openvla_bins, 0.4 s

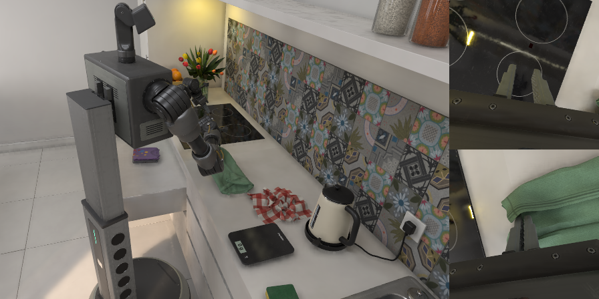R -37 0 1809, 29 62 73, 32 66 -68, 3. L -109 -240 2002, 38 61 70, 51 49 -71, 28. Base. Camera 1323, 6 -87 -50

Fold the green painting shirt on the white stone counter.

136 125 102 154 128 134 4 128 128 128 128 128 128 65 128 128 128
